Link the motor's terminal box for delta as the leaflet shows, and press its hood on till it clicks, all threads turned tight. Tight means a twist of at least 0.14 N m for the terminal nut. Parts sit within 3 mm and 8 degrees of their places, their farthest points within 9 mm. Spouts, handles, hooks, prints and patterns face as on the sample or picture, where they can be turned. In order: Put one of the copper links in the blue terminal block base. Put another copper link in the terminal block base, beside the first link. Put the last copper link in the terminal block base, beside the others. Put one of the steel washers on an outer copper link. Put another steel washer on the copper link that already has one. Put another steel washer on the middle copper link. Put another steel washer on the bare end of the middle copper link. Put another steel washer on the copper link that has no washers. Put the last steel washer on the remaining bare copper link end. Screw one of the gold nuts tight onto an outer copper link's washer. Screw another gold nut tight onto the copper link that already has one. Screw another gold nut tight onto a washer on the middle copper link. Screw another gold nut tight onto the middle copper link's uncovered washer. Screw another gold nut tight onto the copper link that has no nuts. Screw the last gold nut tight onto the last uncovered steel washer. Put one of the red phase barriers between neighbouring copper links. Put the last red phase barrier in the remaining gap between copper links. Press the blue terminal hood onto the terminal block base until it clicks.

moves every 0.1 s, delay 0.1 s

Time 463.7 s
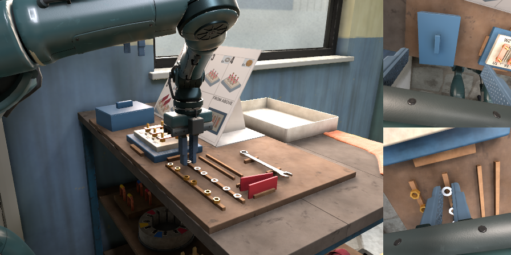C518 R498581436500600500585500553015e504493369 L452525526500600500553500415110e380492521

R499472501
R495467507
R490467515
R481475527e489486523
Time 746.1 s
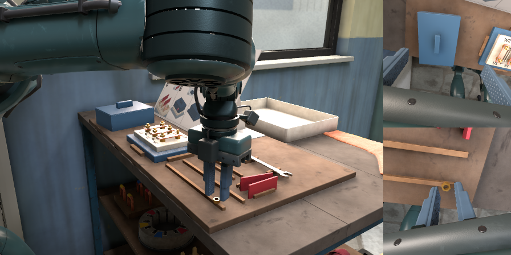C518 R513580390500600500580500440023e502501320 L452525526500600500553500415110e380492521

R500505501
hold
R500501500
R500500500500500500486
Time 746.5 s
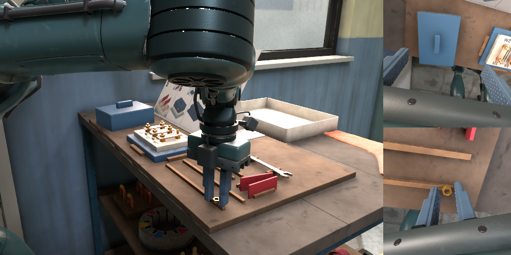C518 R513582391500600500580500440023e503501321 L452525526500600500553500415110e380492521

hold
hold
hold
hold
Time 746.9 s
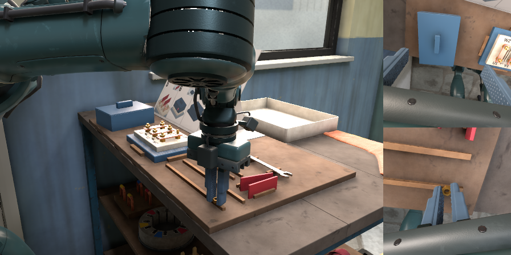C518 R513582390500600500580500440012e503501321 L452525526500600500553500415110e380492521

R500496500
R500491500500500500497
R500483500500497500497
R500476501500493500505
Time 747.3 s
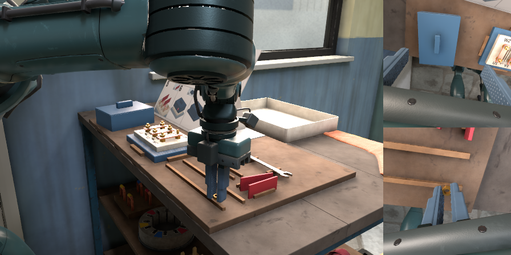C518 R513579390500600500580500440012e502500320 L452525526500600500553500415110e380492521

R499470506500489500500
R497467513500486500500
R492473526500484500500
R489483538499483500500e510486535
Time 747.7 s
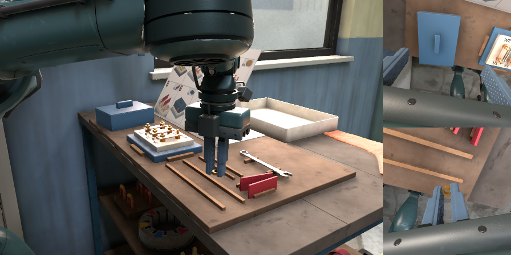C518 R511566396500600500591500458012e503495323 L452525526500600500553500415110e380492521

R487492545499482500500e511489544
R487497546500482500500e509494545
R486500546501482501500e507499544
R486500546501482500500e504499545
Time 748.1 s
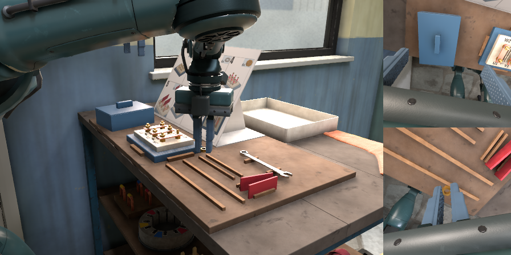C518 R506564413500600499598500480012e506492337 L452525526500600500553500415110e380492521

R486501547500482500500e501499547
R486500548500482500500
R487500547501482500500
R487500546501482500500
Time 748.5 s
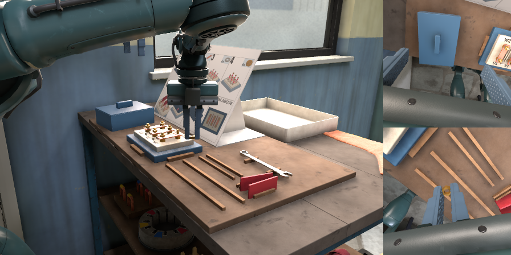C518 R499564435500600499600500509012e506493362 L452525526500600500553500415110e380492521

R487500546501482500500
R486500545500483500500
R488501541501484499500
R489502535501486499500
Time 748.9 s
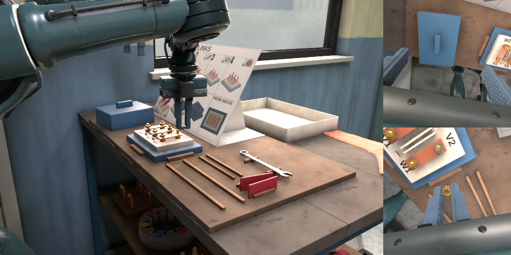C518 R493564453500600499594500534012e501496380 L452525526500600500553500415110e380492521

R492505527501489500500
R494507520500491500500
R498508511500495500500
R499507504
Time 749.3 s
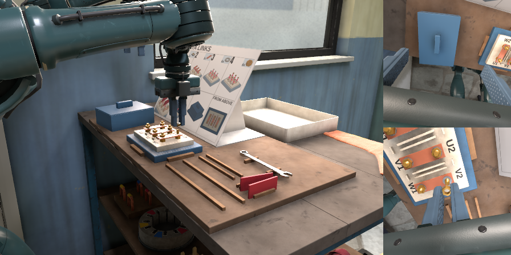C518 R490566462500600500589500546012e497499389 L452525526500600500553500415110e380492521

hold
R500502499500499500500
hold
R500500500500500500500
